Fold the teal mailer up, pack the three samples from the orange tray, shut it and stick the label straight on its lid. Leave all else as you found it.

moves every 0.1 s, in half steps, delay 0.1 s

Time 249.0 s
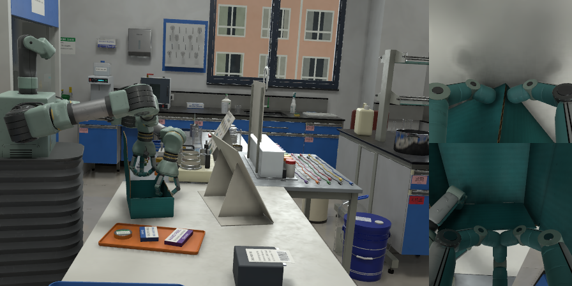C510 R433613669492599508404490527000t500492633i506503634m493503634e440531597 L452634673481598490597520516019t500518628i514493627m482493629e410560723

R500514503
R502520504
R500520503 Li492501497
R499516501
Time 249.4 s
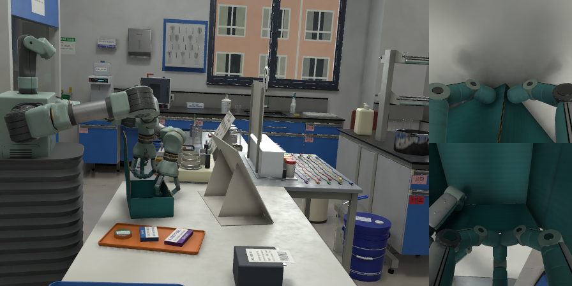C510 R433616669492599508404490527000t500492633i506503634m493503634e440534598 L452634673481598490597520516019t500518628i514493627m482493629e410560723

R497510500
Lm512502492
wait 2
R499504499
R499510499
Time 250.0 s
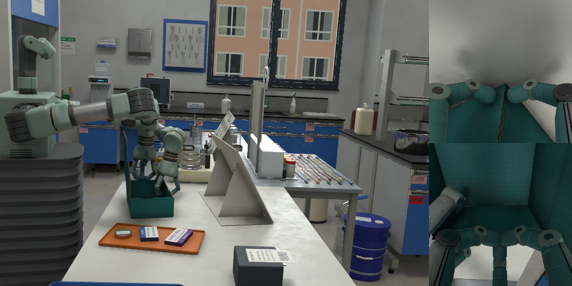C510 R433617669492599508404490527000t500492633i506503634m493503634e440534599 L452634673481598491597520516019t500518628i515493628m482493629e410560723

R499514499
R499518499t500506497i492495495m509495494 Lt500496499i490503496m514504490
R499518499t500511492i485491487m516491486 Lt500489497i484506494m517506488
R499520499t500516488i479487480m522488478
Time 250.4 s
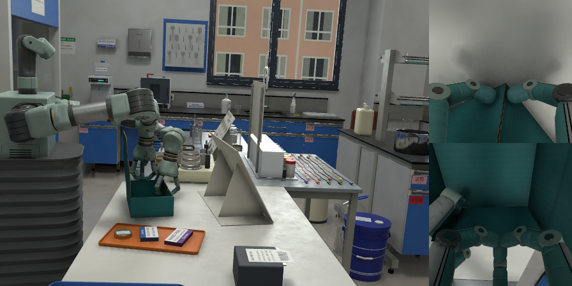C510 R433618669492599508404490527000t500493632i505504633m494503634e440535599 L452634674481598491597520516016t500518629i514493628m486494627e410560723

R499520499 Lt500488496i483507492m512504492
R499520499t500514490m521488481 Lt501489494i483508489m509502494
R499520499t500512492i482489485m518490485 Li483509488m509502495
Rt500509494i485491489m515491489 Li483509487m508502495
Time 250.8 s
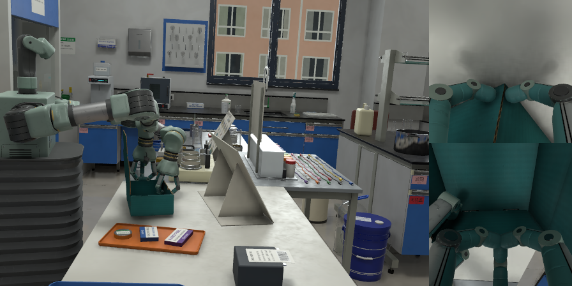C510 R433618670493599509404491527000t500494631i505504632m495503632e440535599 L453634674481598491597520516012t500515630i514493631m490495625e411560723

Rt500507496i488492492m512493492 Lm508502496
Rt500504498i492494496m509495495
Rt500503499i493495497m507496497
Lt501490493i482510486m507501496
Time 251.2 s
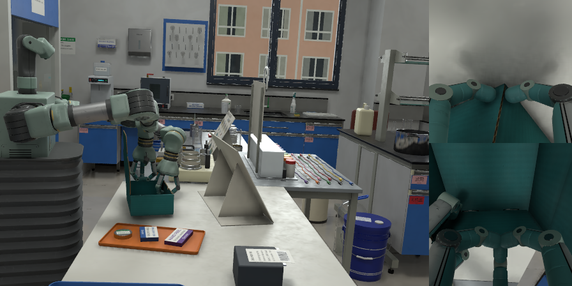C510 R433619670493599509404491527000t500494631i505504632m494503632e441536599 L453634674482598491597520516012t500515630i514493631m490496627e411560723

R499520499t500504498i492495496m508496496
R499520499t500505498m509495495
R499520499i491494495
R499522499t500506497i490494494m510494494 Lt501490493i482510485m507500497
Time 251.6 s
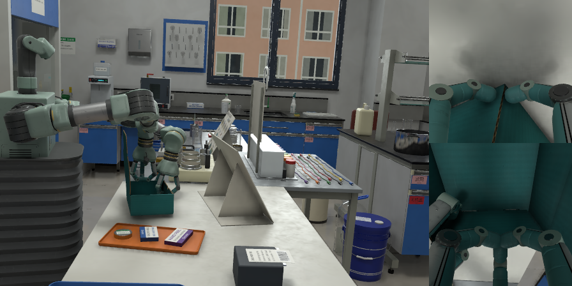C510 R433619670493599509404491527000t500493631i505504632m494503632e441536599 L453634674482598491597520516011t500515630i514493631m490496627e410560723

Ri490493494m511494494
Rt500507497i489493493m512494493
R499524499t500507496i488493492m512493492 L493504496t501489493i482511484m506500498
R500528497t500508496i488492492m513493492 L493506496
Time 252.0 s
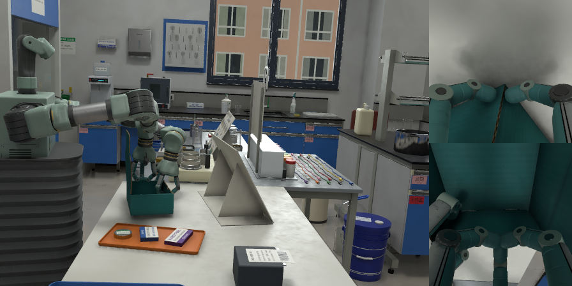C510 R433619670493599509404491527000t500493631i505504632m494503632e441536599 L453634674482598491597520516011t500515630i514493631m490496627e410560723

R498532496t500508495i487492491m514492491 L493508496
R500534494 L493510496
R500536494t500509495i486491490m515492490 L493512496
R500538494 L491512495t501490493i481510484m505500498
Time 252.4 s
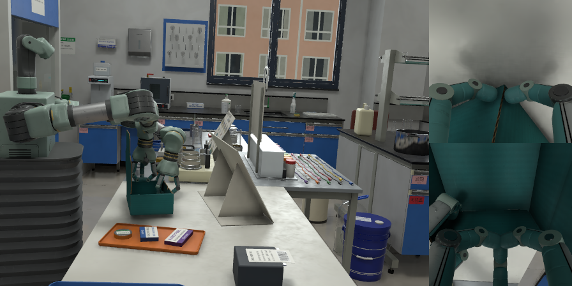C510 R433620670493599509404491527000t500494631i505504631m494503631e441536599 L453634674482598491597520516011t500515630i514495630m490495628e410560723

R498540496t500510494i485490489m516491489 L491514495
R500542497 L491514495
Rt500511494i483490488m517490488
Ri483489487m518490487
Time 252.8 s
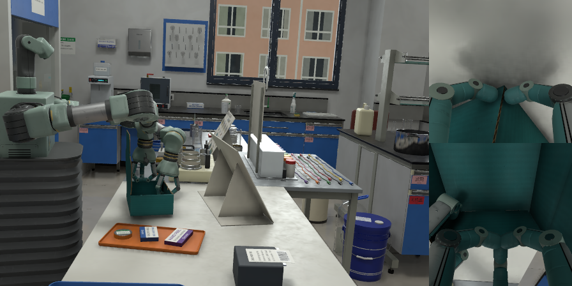C510 R433620670493599510404491527000t500494630i505504631m494504631e441537598 L453634674482598491597519516010t500514628i513495630m489495628e411560722

Rt500512493i482489487m518489487
Ri482488486m519489486 Lt501491495i482508484
Rt500513492i481488485m519489485
Rm520488485
Ri480487484m521488484
Rt500514491i480487483m521488483
R500540494 L491512495
R500536494 L493512496
R500534494 L494514500t501491496i481508484m505500498
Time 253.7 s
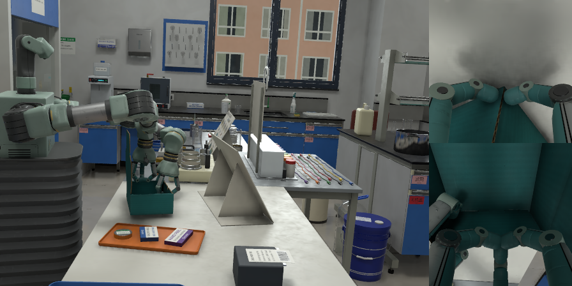C510 R433620670493599510404491527000t500494630i505504631m494504631e441537598 L453635674482598490597519517010t500514628i513496629m489495628e411561722

R498530496i479487482m522487482 L494514500
L494514500
L493512502
Lt501493497m508501496
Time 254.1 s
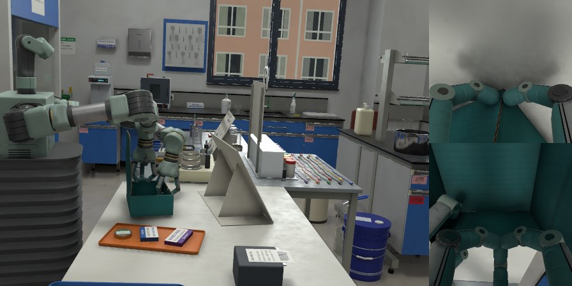C510 R433620669493599509404491527000t500494630i505504631m494503631e441536598 L453635675482598490597520516009t500512627i511495628m487495629e410561722

R497534497 L493512499
R497538497 L493510499501500501500
R499540499
R498542496
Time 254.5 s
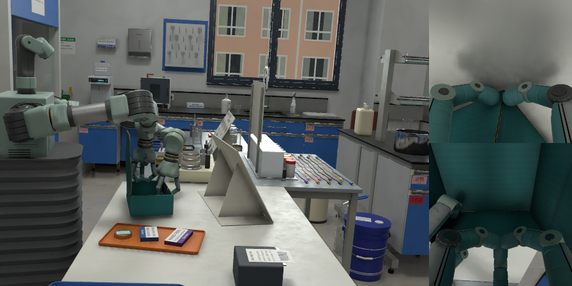C510 R433620669493599510404491527000t500494630i505504631m494504631e441537598 L453635675482598491597519517009t500512628i510495628m486495629e410561723

Lt501494497m510501495
R498542496
hold
hold
R498536496
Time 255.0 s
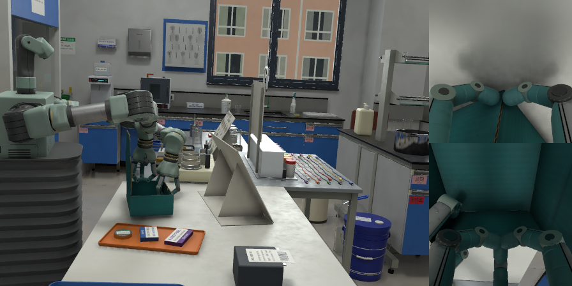C510 R433620669493599510404491527000t500494630i505504631m494504631e441537598 L453635675482598491597519517009t500512628i510495628m486495629e410561723

R498532496
R499526499 L493508499
R499520499
R499516499 L493506499
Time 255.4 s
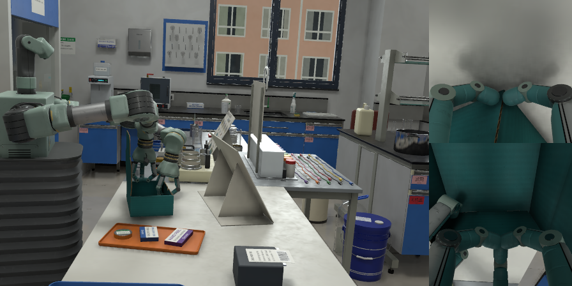C510 R433620669493599509404491527000t500494630i505504631m494503631e441536598 L453635675482598491597520517009t500512627i510495628m486495629e410561723

R499510499t500514490
R497506500 L493504499
R497500500 Lt501494498i484508486m511501494
R499496501
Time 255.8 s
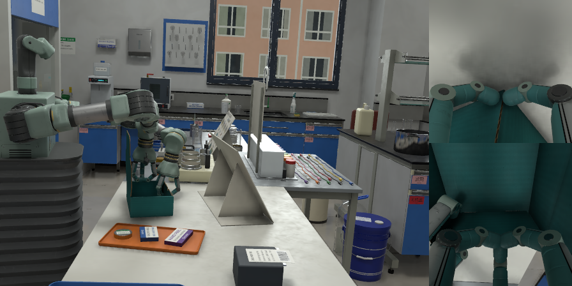C510 R433619669492599508404490527000t500494631i505503632m495503632e441536598 L453635675482598491597520517009t500512628i510495628m486495630e410561723

R499492501t500515489
Rm521488480
Rt500515488
hold
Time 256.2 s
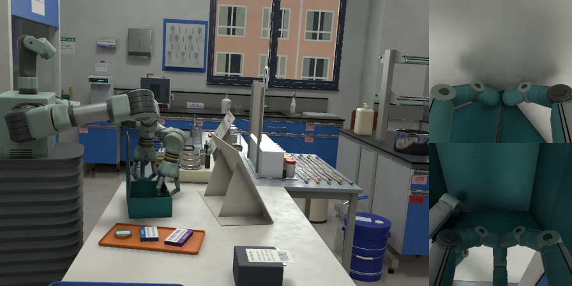C510 R434619669492599508404490527000t500493632i505503633m495502633e440535599 L453635675481598491597520516009t500512628i510496628m486495630e410560723

R496496499
hold
Rt500513490i481489482m519489482 Lt501495498i485507487m512501493
Rt500509492i486491487m514492487
Rt500505496i492494493m509495493
Rt500501498i497497497m503498497 L496502499t501495498
Rt500501499i498498498m502498498 L499500499t501495498
Rt500501499i498498498 Lt501496498
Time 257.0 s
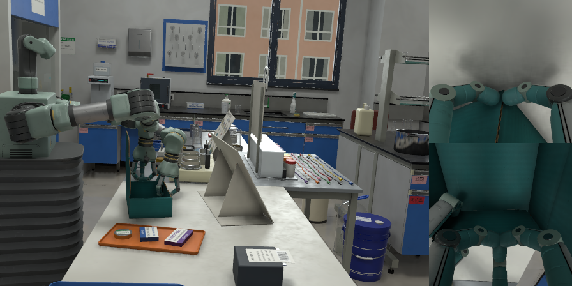C510 R433618669492599508404490527000t500492632i506503633m494502633e440535599 L453635675481598491597520517009t500512628i510495628m486494630e410560723

Rm503498497 L500500497t501497499i488505491m509502495
Lt500499499i496502497m503501498
Lt500501500i501500500m499500500
Lt500502500i502499500m498499500
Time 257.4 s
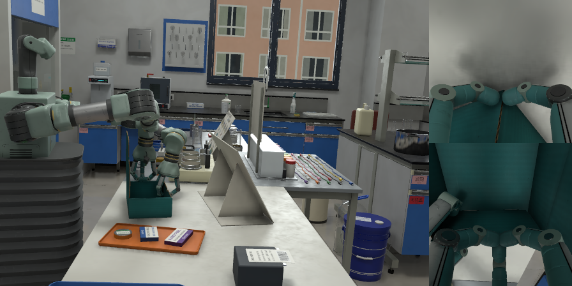C510 R433618669492599508404490527000t500491632i506503633m493502633e440535599 L453635675481598491597520516009t500512628i510495628m486494630e411560722

hold
hold
L497496500t500504500i503498500m497498500
L497496500
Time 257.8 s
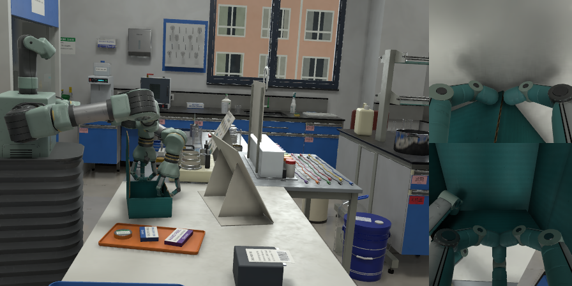C510 R433618669492599508404490527000t500491632i506503633m493502633e440535599 L454636675481598491597520516013t500513628i512494628m484493630e411561722

Lt500505502i504497502m498498501
Lt500504503i504497503m499498502
Lt500504503i504497504m499498502
Lt500503503i503497503
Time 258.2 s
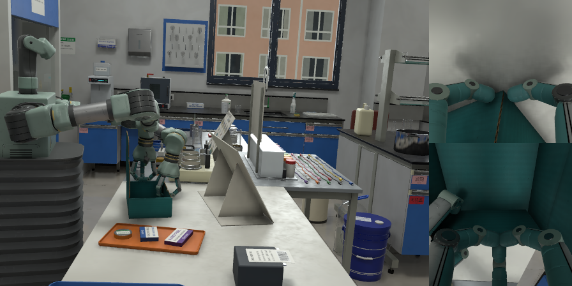C510 R433618669492599508404490527000t500491632i506503633m493502633e440535599 L454635675481598491597520516022t500519630i516492630m482491631e411561722

Li502498502m500498501
Li502499501m500499501
hold
Lt500501500
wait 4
L496496502
hold
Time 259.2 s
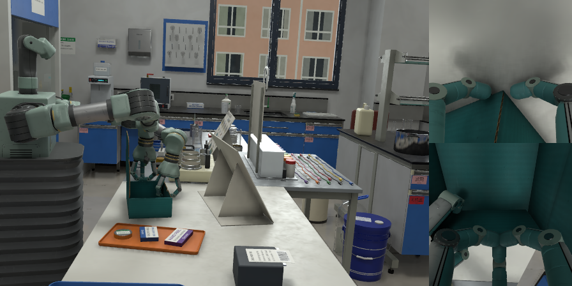C510 R433618669492599508404490527000t500491632i506503633m493502633e440535599 L454635675481598491597520516027t500522633i519489632m481489633e411561722

hold
hold
R499472499 L500468500t500502500i502499500m498499500
R501450496t500500499i500499498m501499498 L503440500t500504500i504498500m496498500
R507438481t500495500i505502499m496502499 L506414500
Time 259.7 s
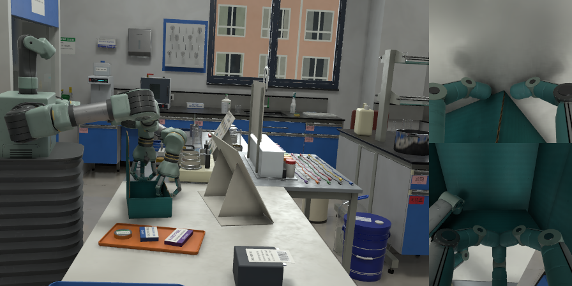C510 R433616669492599508404490527000t500491632i506503633m493502633e440533598 L454633675481598491597520516029t500523633i520489632m481489633e410558723

R513446466i507503499m494503499 L504412501t500503500i503498500m497498500
R522460446t500491500i510505500m491505500 L506410503t500503500i503498500m497498500
R530470434t500495501i506504501m494504501 L507416501
R534476427t500493500i507505501m493505500 L504440501
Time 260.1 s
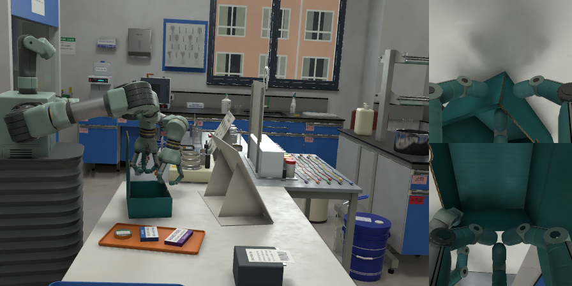C510 R436608663492599508404490527014t500484632i513506632m487506632e439528589 L455618676481598491597520516038t500527633i524487632m477487633e410548723

R532478429t500496500i504503500m496503500
R523482450t500498500i502502500m498502500
hold
R500496494
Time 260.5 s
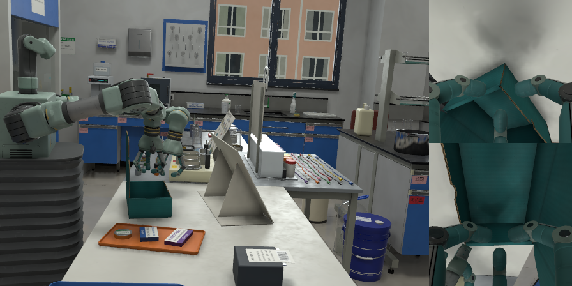C510 R442605652492599509404490527024t500480633i518510632m482509632e439527580 L456613675481598491597520516040t500528633i525486632m476486633e410546723

hold
Rm501500500
R499498499501496499500m501501500 L494494506t500501500i501499500m499499500
R506502494501472496500 L481482537501500496500
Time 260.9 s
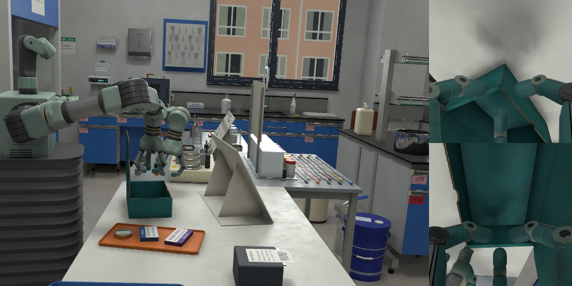C510 R442605652492599508404490527024t500480633i518510632m483509633e439527580 L456613676481598491597520516040t500528633i525486632m475486633e410546723

R513508490503444494500t500499500i500501500m499501500 L466466578504500493500t500502500m498499500
R518512490503422491500 L454454608504500490500i501499500
R518512490503416491500i501501500 L449450620505500489500t500502500i502499500
R520512488503414491500t500499500 L447450621505500489500
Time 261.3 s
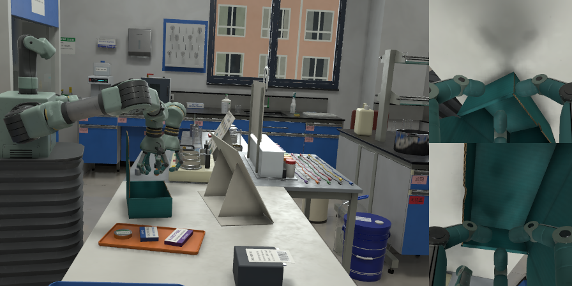C510 R445606651493599507400493495025t500479633i518510632m482510633e439527579 L451608688485599493597516517044t500530633i526485632m474485633e402540738

R520512485503414491500t500499500m499501500 L449450620505500489500t500502500m498499500
R521512484503414491500 L449452617505500491500
R522512485503414491500t500498500i501501500m498501500 L450452616505500491500t500502502i502499502m498499502
R522512485501414493500t500499500 L450452616507500490500
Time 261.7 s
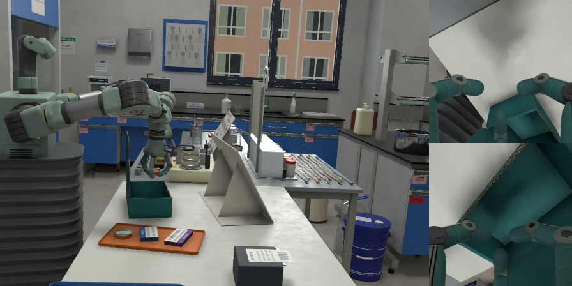C510 R449609648494600506416498446027t500478633i518511632m481511633e439528579 L442599710492600496598508517047t500532633i527484633m472484633e387534755

R522512485501414493500t500498500i502501500 L451452614505500489500t500502502i502499502m499499502
R521510484501414493500 L455456601504500490500
R521510484501412493500m499501500 L465464583504500493500
R521512484500412494500t500499500e502502507 L477476550
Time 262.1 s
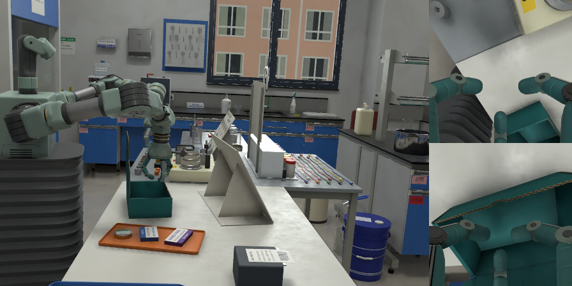C510 R452611646495600504448501415030t500477633i520512632m480512633e439529579 L435593727498600498598502517051t500534635i529483635m471483635e375531764

R522512485500412494500t500499500i501501500m498501500e502502510 L489488523
R524512484500414494500
R521512484500414494500t500498500i502501500
R521512484498414496500
